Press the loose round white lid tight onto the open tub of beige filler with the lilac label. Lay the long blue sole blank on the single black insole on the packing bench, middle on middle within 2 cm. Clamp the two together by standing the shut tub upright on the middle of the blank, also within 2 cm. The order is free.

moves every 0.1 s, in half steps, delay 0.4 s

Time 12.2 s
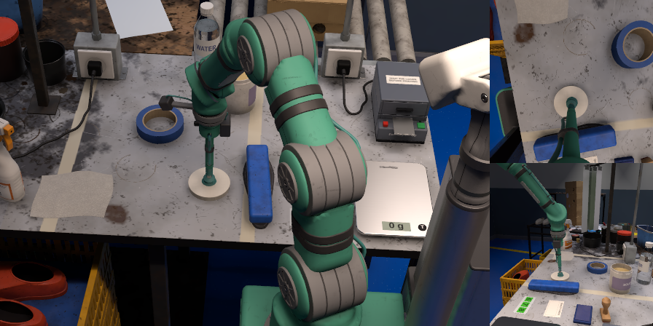C545 R493831563499600504499496600000e519687497

R513428566
R515442585498500500500
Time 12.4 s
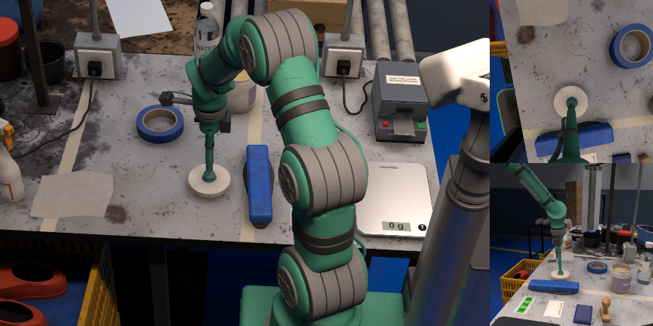C545 R493827563499600505499495600000e520685495

R518456595
R519468601
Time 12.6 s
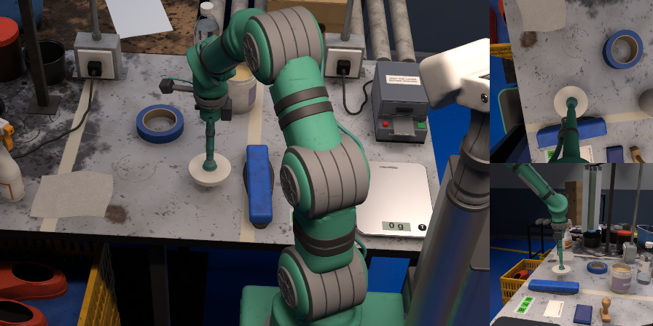C545 R493819565499600505499495600000e521682493

R521472602
R519474599
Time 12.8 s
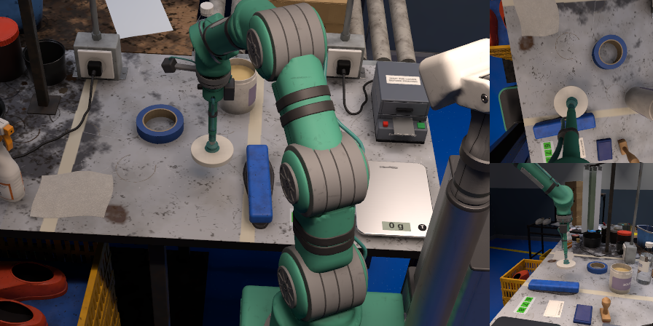C545 R494811572499600504499495600000e523681494

R518474595
R513480580
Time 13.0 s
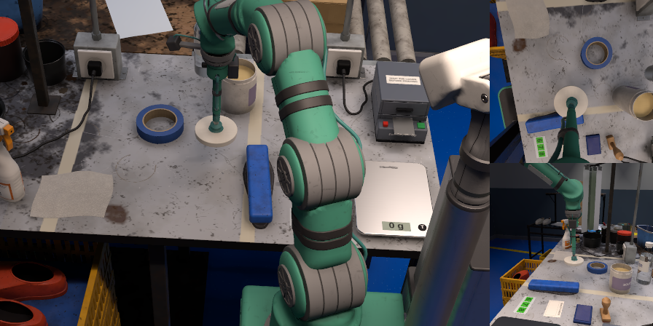C545 R496806583499600503498497600000e523684500

R512484564
R506488543
